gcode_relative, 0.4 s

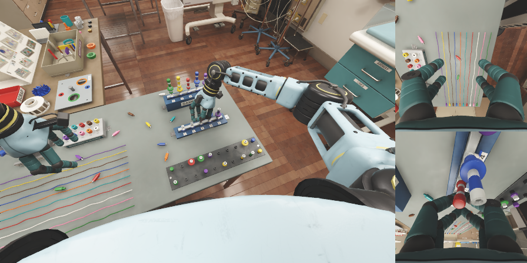R 485 -73 78, -20 39 -90, -89 -45 1, 0, tips 18 -4 127, 19 3 127, -19 5 130, -19 -4 130. L 314 305 253, 0 -1 -100, -98 -19 0, 61, tips 18 38 131, 19 -39 131, -19 -38 131, -19 38 131. Base. Head -10 60. Camera 117 -9 609, 49 -9 -87, -17 -98 0

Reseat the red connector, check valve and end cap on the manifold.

T1 G91 G1 X-0.5 Y-0.7 Z5.2
T1 M100 (thumb) 0.5 -22.0 16.4
T1 M100 (index) 0.0 32.5 28.0
T1 M100 (middle) 0.0 33.8 29.8
T1 M100 (ring) 0.0 -35.9 30.0
T2 G91 G1 X-0.4 Y-0.3 Z0.2
